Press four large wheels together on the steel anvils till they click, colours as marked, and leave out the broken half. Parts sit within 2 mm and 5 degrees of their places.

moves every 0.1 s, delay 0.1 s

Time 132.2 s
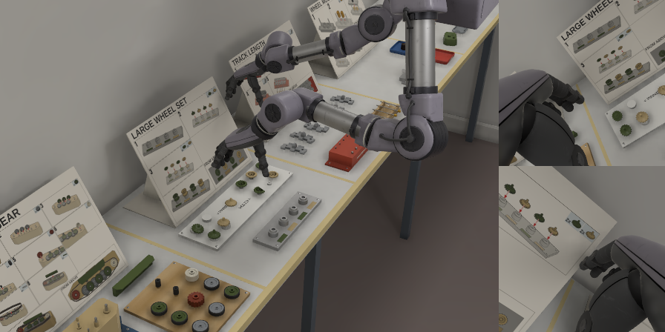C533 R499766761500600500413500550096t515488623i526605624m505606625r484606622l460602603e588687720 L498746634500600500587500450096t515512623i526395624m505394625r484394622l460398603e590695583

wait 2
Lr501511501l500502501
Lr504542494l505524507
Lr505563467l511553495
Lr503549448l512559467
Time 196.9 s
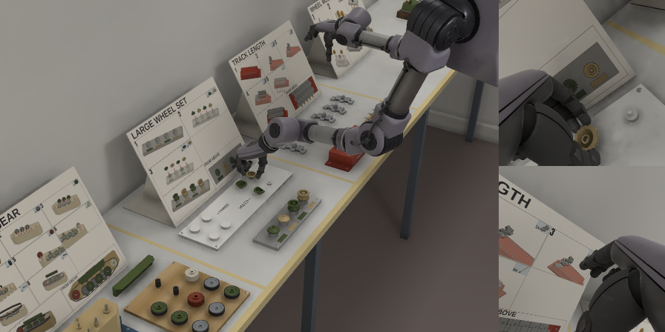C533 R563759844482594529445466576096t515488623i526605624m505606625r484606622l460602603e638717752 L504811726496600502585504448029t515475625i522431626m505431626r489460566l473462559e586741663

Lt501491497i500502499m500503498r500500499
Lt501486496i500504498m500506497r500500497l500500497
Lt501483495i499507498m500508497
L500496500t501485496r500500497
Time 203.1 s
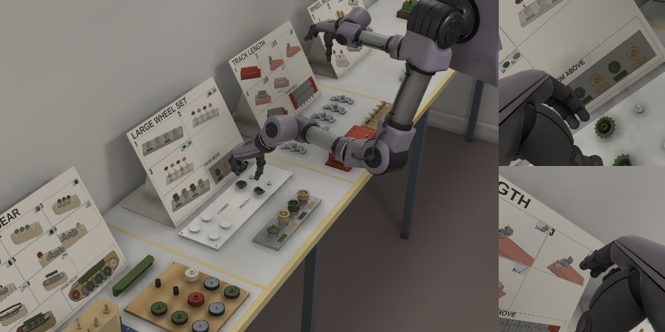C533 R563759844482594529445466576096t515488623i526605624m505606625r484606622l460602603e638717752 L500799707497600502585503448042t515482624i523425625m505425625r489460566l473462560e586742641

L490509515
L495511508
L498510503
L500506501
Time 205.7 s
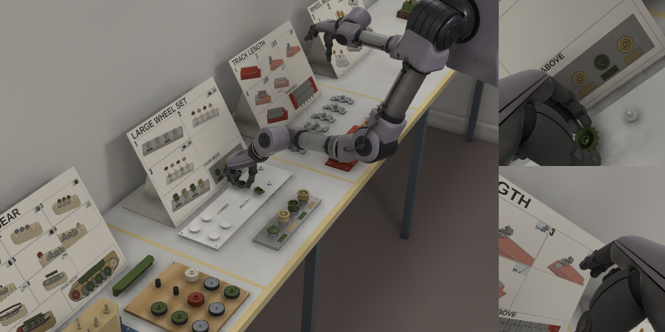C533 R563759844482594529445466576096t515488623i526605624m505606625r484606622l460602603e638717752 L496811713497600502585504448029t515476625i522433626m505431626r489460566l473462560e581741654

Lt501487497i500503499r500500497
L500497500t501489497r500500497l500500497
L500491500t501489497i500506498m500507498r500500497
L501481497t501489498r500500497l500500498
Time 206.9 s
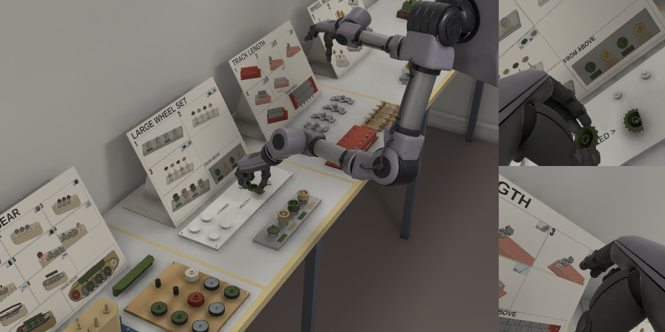C533 R563759844482594529445466576096t515488623i526605624m505606625r484606622l460602603e638717752 L506799687496600502585504448027t515475624i522433625m505432626r488458556l473461552e589739621

L519501450
L517501455
L515501461
L513502469
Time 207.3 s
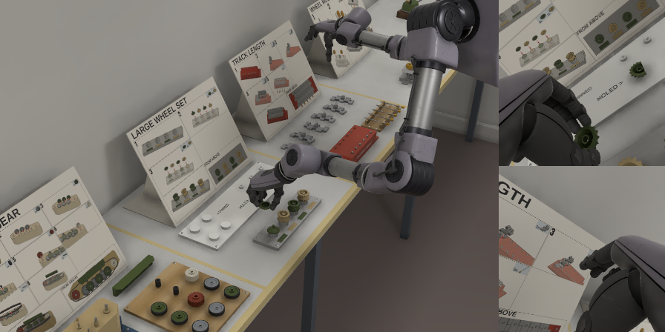C533 R563759844482594529445466576096t515488623i526605624m505606625r484606622l460602603e638717752 L513799668496600502585504448027t515475625i522433625m505432626r488458556l472461551e591728597

L510505474
L507507483
L503508491
L501506498
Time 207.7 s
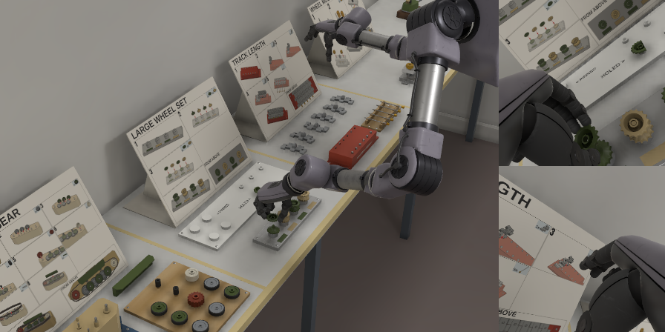C533 R563759844482594529445466576096t515488623i526605624m505606625r484606622l460602603e638717752 L518800656497600502585504448027t515475625i522433625m505432626r488458556l472461551e592720588

L500503500
hold
hold
hold
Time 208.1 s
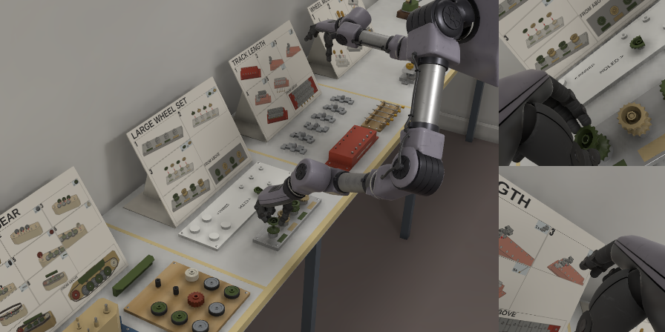C533 R563759844482594529445466576096t515488623i526605624m505606625r484606622l460602603e638717752 L518802654497600502585504448027t515475625i522433625m505432626r488458556l472461551e593720588

L500501501497501501500
L500502501495502502500
L501504501
L501505500
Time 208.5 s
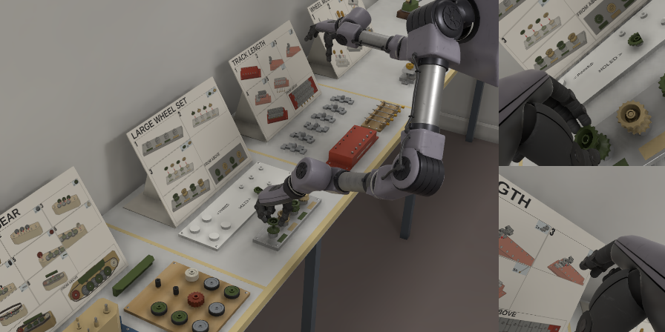C533 R563759844482594529445466576096t515488623i526605624m505606625r484606622l460602603e638717752 L518803655495600498584503446027t515475625i522433625m505432626r488458556l472461551e593722589

L500505500
L500505500
L500504500
L500503500
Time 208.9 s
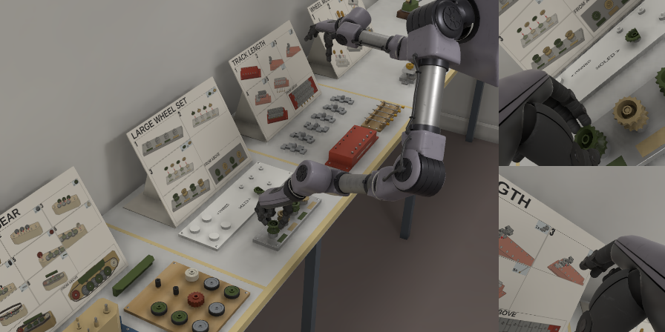C533 R563759844482594529445466576096t515488623i526605624m505606625r484606622l460602603e638717752 L519805655495600498584503447027t515475625i522433625m505432626r488458556l472461551e594723591

L500502500
L500501500
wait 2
Lt500492498i500503499m500505498
Lt500499500i500501500m500501500
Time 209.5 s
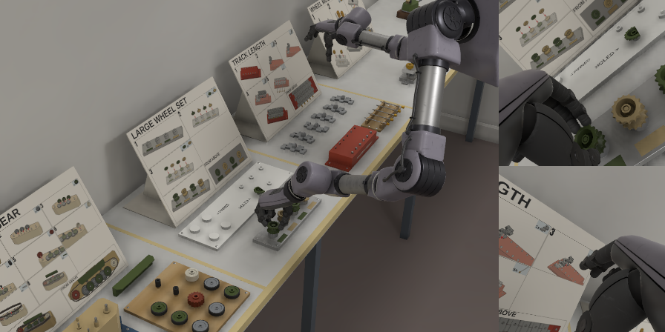C533 R563759844482594529445466576096t515488623i526605624m505606625r484606622l460602603e638717752 L518806655495600498584503447027t515475625i522433625m505432626r488458556l472461551e595724591

Lt500501500i500499500m500499500
hold
Li500499500m500499500
Lt500501500i500499500m500499500
Lt500505500i501495500m500495500
Lt500506499i501493500m500493499r500502505l500501504
Lt500504499m500495499r500503506
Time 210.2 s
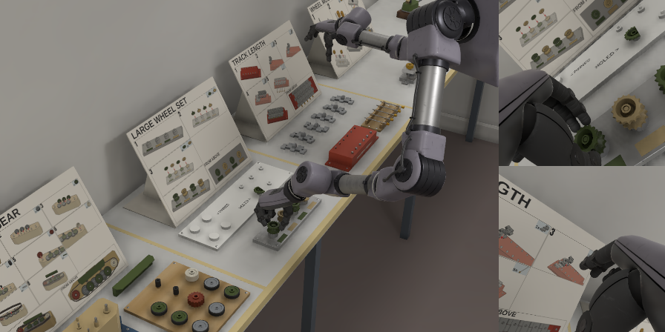C533 R563759844482594529445466576096t515488623i526605624m505606625r484606622l460602603e638717752 L518806655495600498584503447032t515477625i522431625m505430626r488458556l472461551e595724591

Lt500501500i500498500r500502506l500501505
L500498500r500500505l500501504
L500494500m500501500l500501504
L500491500r500500503
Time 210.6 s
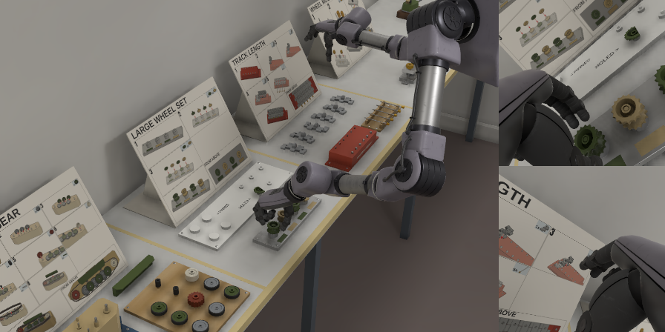C533 R563759844482594529445466576096t515488623i526605624m505606625r484606622l460602603e638717752 L519805655495600498584503447043t515482624i523425625m505424625r489460563l473462557e595724591

L500490500
L500492500
L500496500
hold
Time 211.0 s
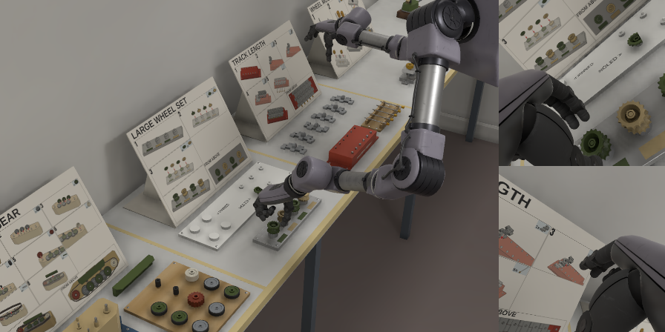C533 R563759844482594529445466576096t515488623i526605624m505606625r484606622l460602603e638717752 L519802655495600498584503447042t515482624i523425625m505425625r489460566l473463560e593721589

hold
hold
Lt500496500i500503500m500503500
Lt500493500i499506500m500506500
Lt500490500i499509500m500509500
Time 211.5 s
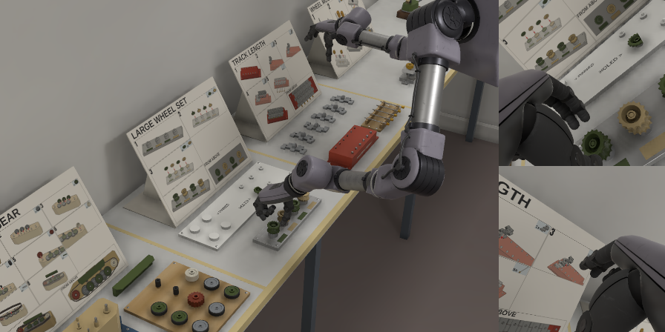C533 R563759844482594529445466576096t515488623i526605624m505606625r484606622l460602603e638717752 L519801655495600498584503447038t515480624i523426625m505427625r489460566l473463560e593721589

Lt500489500i499510500m500510500
Lt500490500i499510500m500510500
Lt500496499i500502500m500502500r500500499
Lt500501500i500501500m500501500r500499500
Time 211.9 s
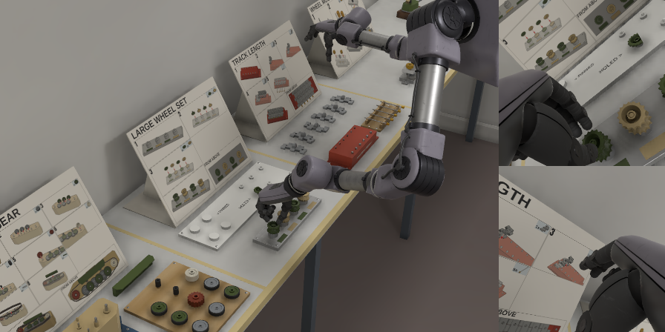C533 R563759844482594529445466576096t515488623i526605624m505606625r484606622l460602603e638717752 L519801655495600498584503447016t515469625i522437625m505438625r489460566l473463560e593721589

Lt500499500i500502500m500502500r500499500
Lt500497499i500502499m500502499
Lt501491497i500505498m500504498r500500498l500500498
Lt500499500i500501500m500501500r500501500l500499500
Lt500499500
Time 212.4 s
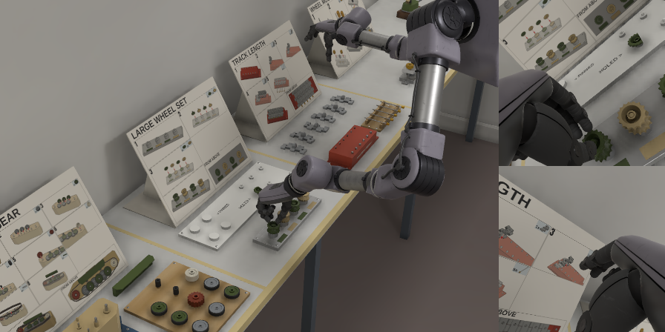C533 R563759844482594529445466576096t515488623i526605624m505606625r484606622l460602603e638717752 L519801655495600498584503447010t515466624i522440625m505440624r489459566l473463560e593721589

Lt500496499i500501500m500502500r500500498l500500499
Lt500502501i500499501m500500501r500500501l500501500
L499500499500499498500t500501501i500500501m500501500r500500501
L498501499500498494500t500497499i500503499m500502499r500500499l500500499
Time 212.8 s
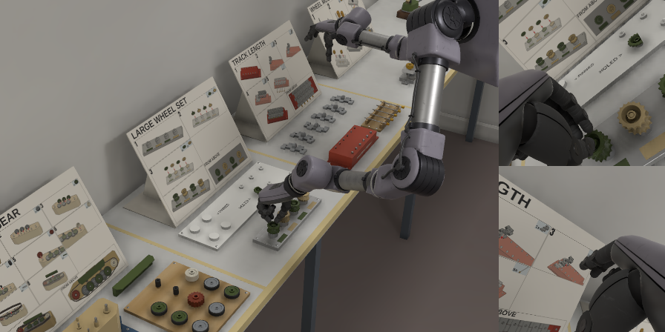C533 R563759844482594529445466576096t515488623i526605624m505606625r484606622l460602603e638717752 L519801655495600498584503447005t515462623i521441625m505442625r489460565l473462558e593721589

L498502499500499493500t500501501i500501500m500499500r500500501l500500501
L499504500r500500501
L500505500m500498501r500500501l500500501
L500506500500499500500
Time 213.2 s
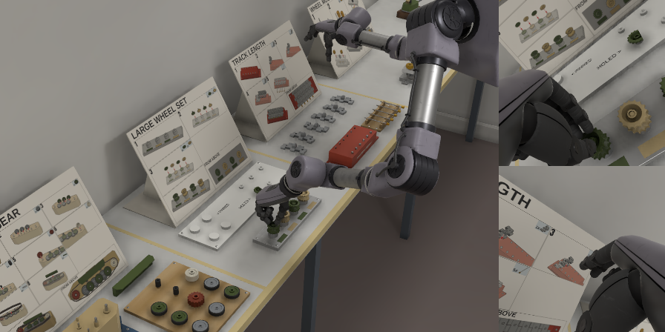C533 R563759844482594529445466576096t515488623i526605624m505606625r484606622l460602603e638717752 L518802654502600498585497448007t515464624i521442625m505442625r489460566l473463559e590721589

L500506500
L501508499i500498500
L501509499t500499499
L502510499500500499500i500496501
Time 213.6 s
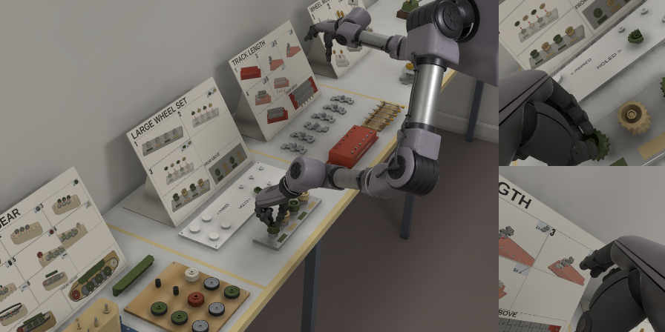C533 R563759844482594529445466576096t515488623i526605624m505606625r484606622l460602603e638717752 L518803655502600498585497448008t515467625i521444624m505442624r489460566l473463559e591722590

L502511498t500498499
Li500495502
Lt500496499m500497502
Lt500495499i500497501m500499501
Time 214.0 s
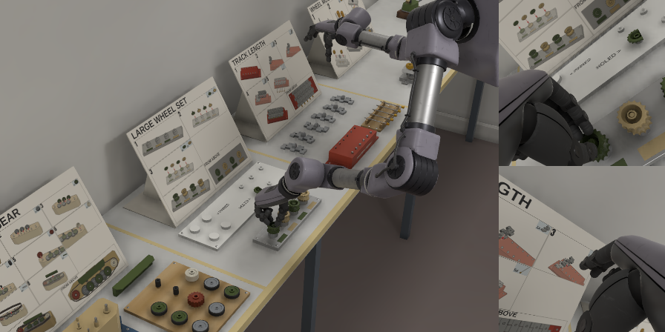C533 R562759844482594529445466576096t515488623i526605624m505606625r484606622l460602603e638717752 L518804655503600498585497448009t515468624i521444624m505443624r489460566l473463559e590722590

Lt501491498i500499500m500501500r500500498l500499498
L503506498t501489497i500501499m500502499r500500497l500500497
L503499498i500501500r500500497
L504494503m500503499r500500497l500500498
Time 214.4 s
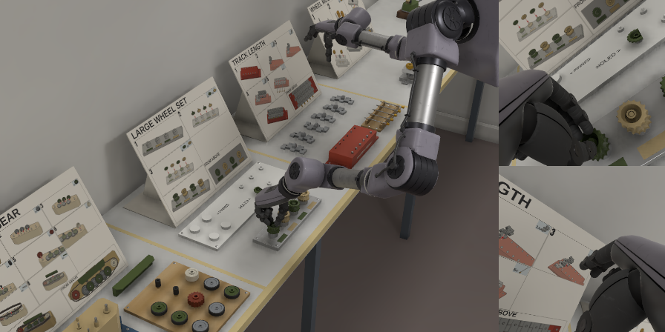C533 R563759844482594529445466576096t515488623i526605624m505606625r484606622l460602603e638717752 L518804655503600498585496448007t515466624i521444624m505443624r489460564l473462558e590722590

L506491511i500501500r500500497l500500498
L511493520t499507503i500496501m500496502r500500504l500500503
L516497527
L515501526
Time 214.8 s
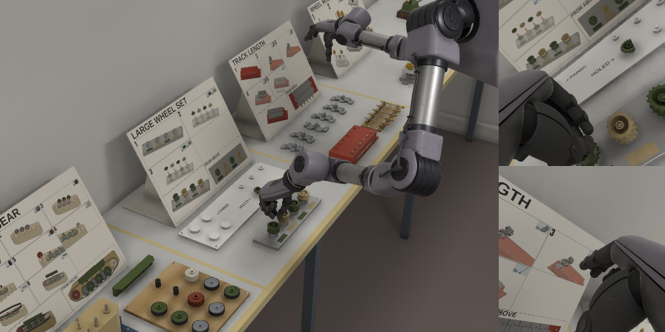C533 R563759844482594529445466576096t515488623i526605624m505606625r484606622l460602603e638717752 L522801660503600498585497448003t515461623i521443625m505443624r489460564l473463558e593723591

L511502519
L506504510
L502503504
L501502501
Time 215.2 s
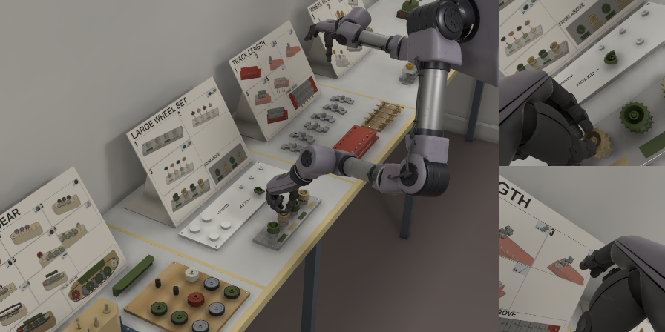C533 R563759844482594529445466576096t515488623i526605624m505606625r484606622l460602603e638717752 L526802667503600498585497448008t515465625i522441625m505441625r489460566l473463559e600730599

L500501500
hold
L500500500
L500500500
L500502500
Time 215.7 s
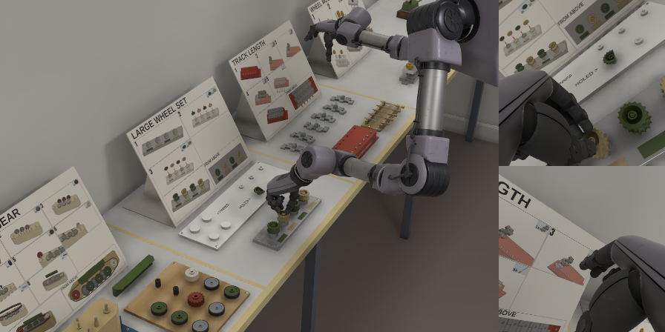C533 R563759844482594529445466576096t515488623i526605624m505606625r484606622l460602603e638717752 L526802667503600498585497448008t515465625i522441625m505441625r489460566l473463559e600730599

L500504501
L500505501
L500506500
L501508500
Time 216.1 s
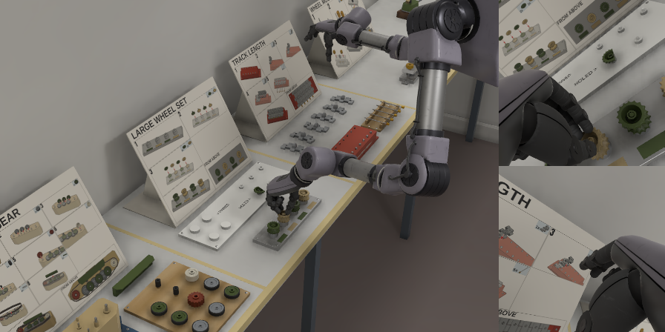C533 R563759844482594529445466576096t515488623i526605624m505606625r484606622l460602603e638717752 L526803667503600498585497448008t515465625i521442625m505442625r489460566l473463559e600731600

L501509499
L501510499t501499499i500498501
L501510499t501498499i500497502m500497502
Lt501497499i500496502
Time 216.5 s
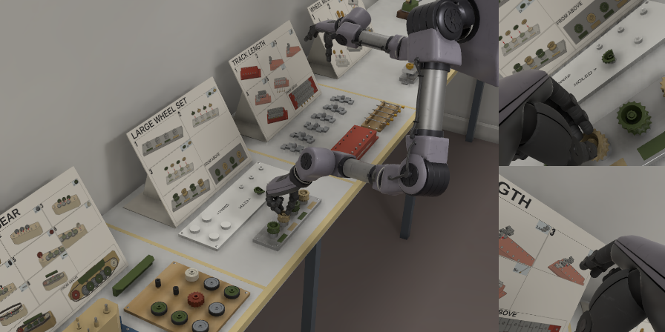C533 R563759844482594529445466576096t515488623i526605624m505606625r484606622l460602603e638717752 L525804668503600498585497448009t515467625i521444624m505443624r489460566l473463559e600731600

Lt501496499i500495502m500496502
L503510498t501495499i501494502m500495502
Li501493502
L503505498t501494499i501492502m500495502
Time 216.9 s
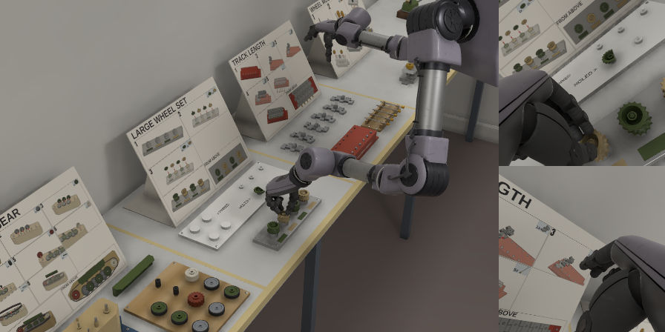C533 R563759844482594529445466576096t515488623i526605624m505606625r484606622l460602603e638717752 L525803668503600498585497448009t514468625i521444625m505443625r489460566l473463559e600731600

L503497499
L505493505t501495499i501493502m500496502
L507492513t500501500i500498500m500499500
L512495521i500503499m500502499
